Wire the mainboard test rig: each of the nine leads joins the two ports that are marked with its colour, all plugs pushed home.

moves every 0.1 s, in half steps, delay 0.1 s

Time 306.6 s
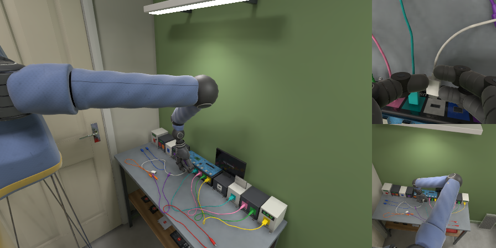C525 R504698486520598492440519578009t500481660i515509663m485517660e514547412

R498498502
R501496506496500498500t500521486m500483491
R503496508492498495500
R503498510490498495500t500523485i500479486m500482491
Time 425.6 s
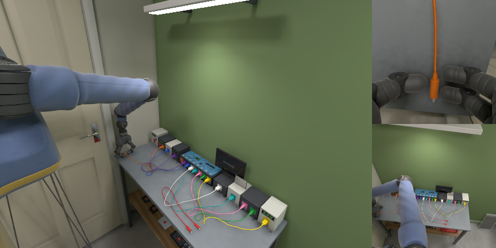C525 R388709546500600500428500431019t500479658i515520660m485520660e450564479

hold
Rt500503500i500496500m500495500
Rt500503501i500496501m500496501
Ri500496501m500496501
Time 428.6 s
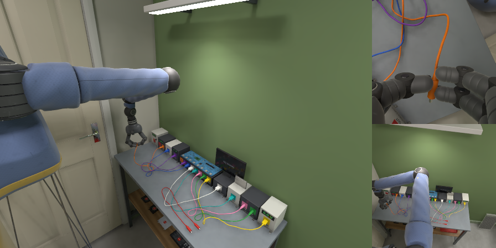C525 R418679531509600501401509493002t500487657i515511659m485512659e478548463

R594506451497538490500e536472467
R593504453497538490500e531468471
R595502454497538490500e536488462
R595504452497538492500e539504456
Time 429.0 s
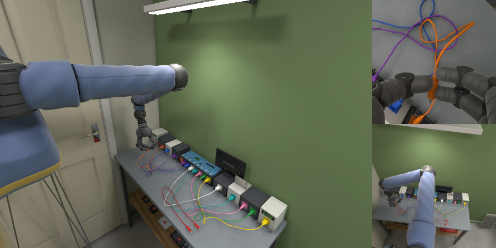C525 R440681520515599496404516521002t500487657i515511659m485512659e487543454

R597504452495538491500e537506456
R595504454495538491500e535508455
R593504453495538491500e525488468
R591508457495536493500e518474478
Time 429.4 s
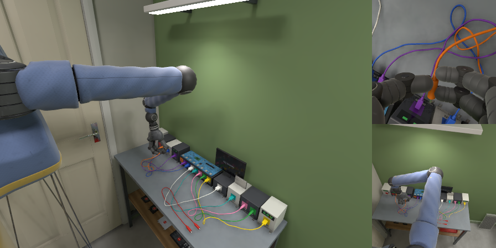C525 R461682509518598488415522548002t500487657i515511659m485512659e496543444

R582514468495532493500e512492485
R569526479495524493500e507516487
R549538493496514496500e498532500
R536546506498508498500e491538509
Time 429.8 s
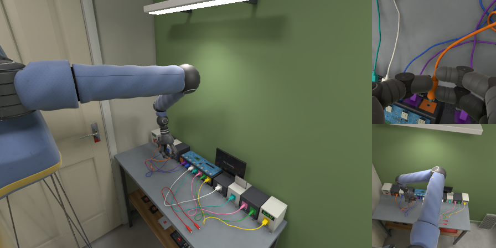C525 R479687503519596480428527564002t500487657i515511659m485512659e499541439

R523548512e489540509
R516546516e489552507
R514530518e492542503
R515514514
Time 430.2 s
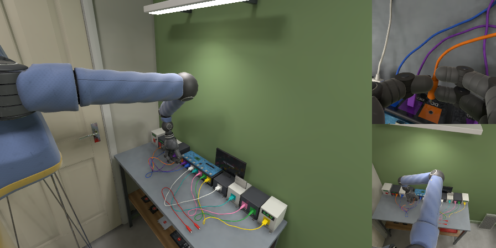C525 R484698506518596479429528565002t500487657i515511659m485512659e497550441

R509502509
R500500502
hold
hold
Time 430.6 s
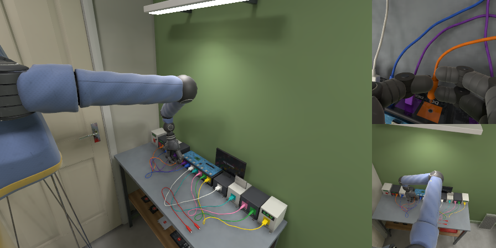C525 R486699507519596479429528565002t500487657i515511659m485512659e497552441

R501496506500500502500
R505496511497502506500
R505496511495502506500
R507498511496502504500
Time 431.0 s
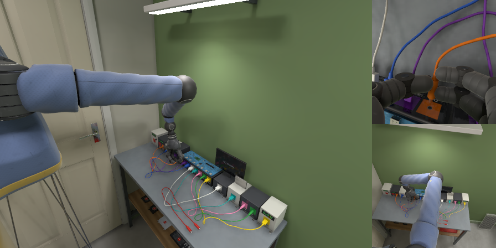C525 R487699509516596478429527565002t500487657i515511659m485512659e496553442

R507498511
R507496509
R505496507
R505496507
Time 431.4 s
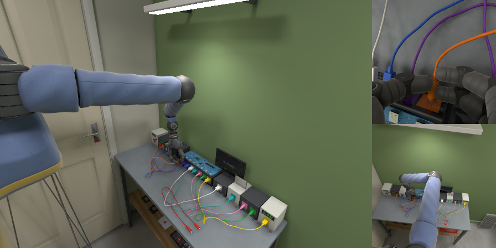C525 R489699511515596476429527565002t500487657i515511659m485512659e495554444

hold
hold
hold
R503496506500500500500t500519487i500484491m500483490
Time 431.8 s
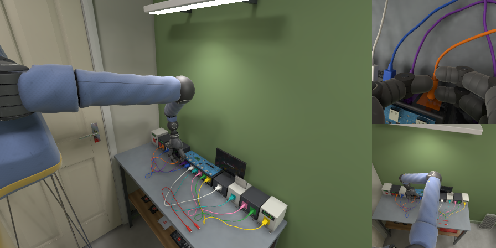C525 R490699511515596476429527565002t500487657i515511659m485512659e494554444

R507494509498500502500
R509494511
R509494511498500502500
R507494509
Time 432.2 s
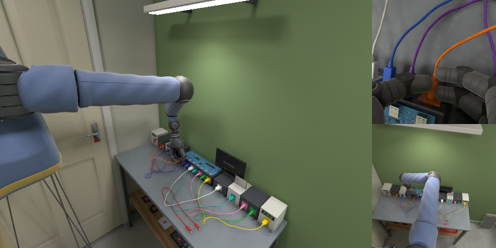C525 R491699512513596475429527565002t500487657i515511659m485511659e493554445

R507494507500500500500
hold
hold
R502496504500500500500
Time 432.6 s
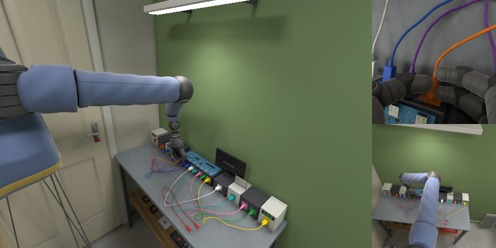C525 R491699512513596475428526564001t500487658i515511659m485511659e493554445

R500496502i500484491m500483490
R498496502t500514491i500489494m500488493
R498496502500502500500t500503497i500499498m500498498
Rt500495501i500506501m500506501
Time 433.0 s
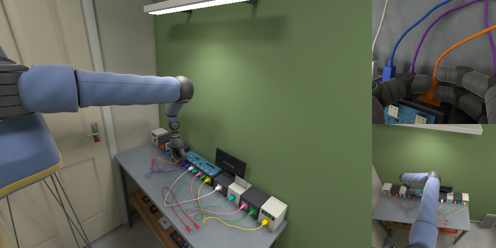C525 R491699512513596476428526564002t500487658i515511659m485511659e493554445

Rt500494501i500507501m500507501
Rt500494502i500508502m500506501
Rt500496501i500504501m500505500
Rt500499500i500501500
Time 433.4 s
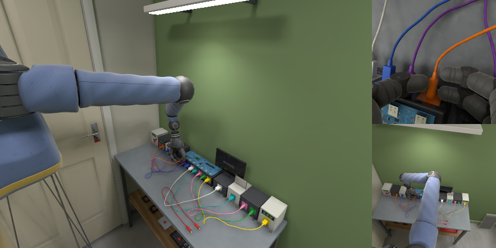C525 R491699512513596476428526565015t500481659i515518660m485518660e494554445

R498492500
R490476499500500500500t500501500
R483462494504500502500
R476460479510502505500m500499500e534472459
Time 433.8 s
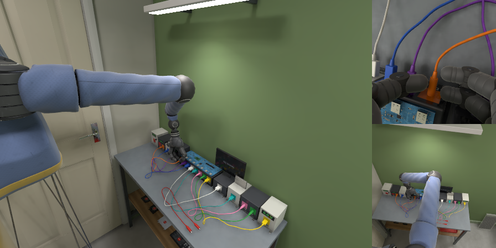C525 R490696513513596477428525565016t500481659i515518660m485520660e494553444

R474466459515506508500m500498500e551472433
R483472434517516510500e564474404
R495482409517530510500t500498500i500502500m500501500e571486379
R511490393515542510500e571504357
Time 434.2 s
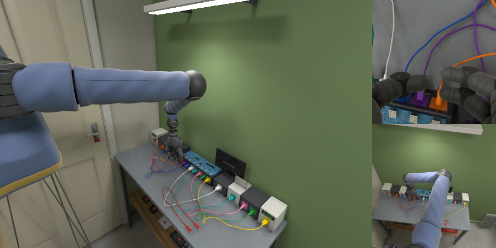C525 R486690502507599487433515573015t500481659i515518660m485518660e505546430

R520494383511548507500t500498500e564510348
R525498378509550507500e552516349
R523498380510552505500e542516346
R523498380510552503500e535508341
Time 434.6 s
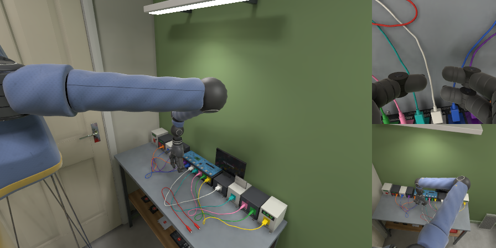C525 R491689477499600495463504593019t500479659i515520660m485520660e519546398

R523500378510552503500e525508338
R525498380510550501500e513510340
R525498380510550499500e502506341
R523500380510550499500e492506342
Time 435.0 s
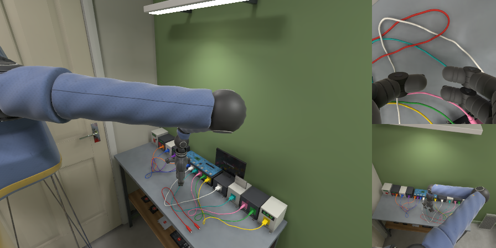C525 R496689451498600503501497600019t500479659i515520660m485520660e524548363

R522500382510552499500e484504342
R522496384510552497500e475498349
R520498381508550497500
R521498379509550495500
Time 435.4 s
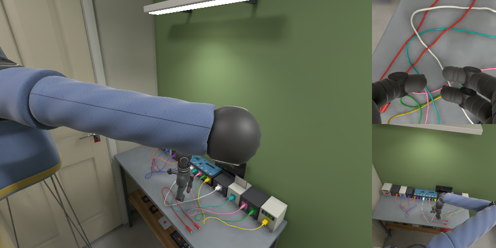C525 R502690425503599511539489592019t500479659i515520660m485520660e521548329

R520500381507550495500
R521498390507548493500
R518498399505542492500
R514498421505534494500
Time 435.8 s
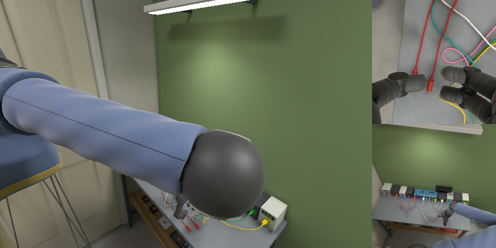C525 R507690400512598514568482571019t500479659i515520660m485520660e512547300

R510498447502524496500
R505498472500512498500
R499498492
hold
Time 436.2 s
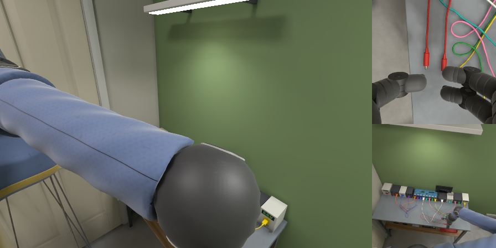C525 R509690390516598513578479560019t500479659i515520660m485520660e505545287

hold
hold
R496496500
R494496499
hold
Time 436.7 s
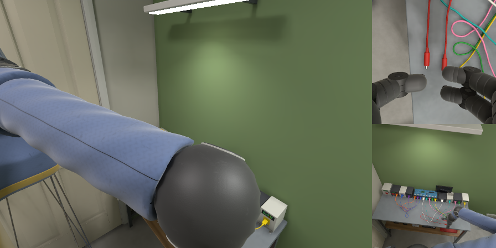C525 R509690390516598513577479560019t500479659i515520660m485520660e505545287

hold
hold
R502502504498500504500e508496517
R505510509493500507500
